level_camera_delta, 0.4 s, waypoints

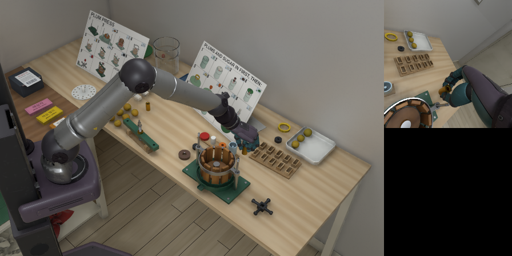R 209 1175 1153, 1 100 0, 100 -1 -9, 12, tips 15 33 124, 24 61 126, 6 60 125, -10 43 56, -22 41 51. Base. Camera 1391, 1 68 73, 100 -1 0

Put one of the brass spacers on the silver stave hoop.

R472484466501500501488t502517494i498489496m500493497r500500500l500500500 B500500500
